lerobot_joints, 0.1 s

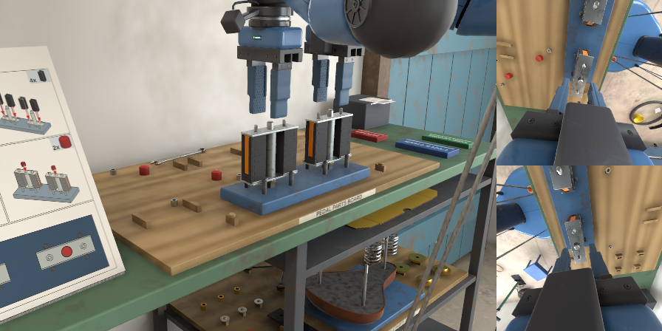R joints -22 2 107 0 -109 -68, 419 -78 164, 1 0 -100, 100 0 1, 38. L joints -22 2 107 0 -109 -69, 417 80 163, 0 0 -100, -100 1 0, 38. Torso joints 793. Base. Camera -136 627 311, 70 -64 -30, -67 -74 1
{"right_j1.pos": -22.0, "right_j2.pos": 2.4, "right_j3.pos": 107.0, "right_j4.pos": 0.1, "right_j5.pos": -109.0, "right_j6.pos": -68.0, "right_grip.pos": 40, "left_j1.pos": -22.1, "left_j2.pos": 2.3, "left_j3.pos": 107.1, "left_j4.pos": -0.1, "left_j5.pos": -109.3, "left_j6.pos": -68.8, "left_grip.pos": 40, "t1.pos": 792.8, "forward.pos": 0.0, "left.pos": 0.0, "turn_left.pos": 0.0}

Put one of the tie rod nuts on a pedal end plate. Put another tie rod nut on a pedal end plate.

{"right_j1.pos": -16.2, "right_j2.pos": 6.7, "right_j3.pos": 103.8, "right_j4.pos": 0.2, "right_j5.pos": -110.4, "right_j6.pos": -77.6, "right_grip.pos": 20, "left_j1.pos": -18.4, "left_j2.pos": 3.5, "left_j3.pos": 107.6, "left_j4.pos": -0.1, "left_j5.pos": -111.1, "left_j6.pos": -59.5, "left_grip.pos": 20, "t1.pos": 792.7, "forward.pos": 0.1, "left.pos": 0.1, "turn_left.pos": 0.0}
